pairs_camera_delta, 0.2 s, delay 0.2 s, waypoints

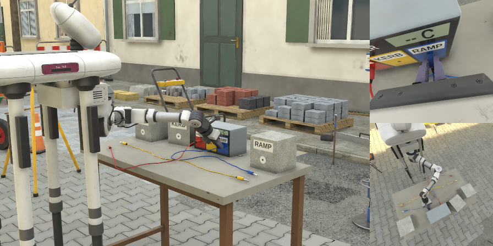R 172 113 2320, 53 60 61, 68 14 -72, 13. Base. Camera 1440, -1 -98 -20

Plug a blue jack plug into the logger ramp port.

position x=-1 y=+0 z=+0 rotation rx=+0.1 ry=-0.2 rz=+0.0 grip=+24 | base forward=+0 left=+0 turn_left=+0.0
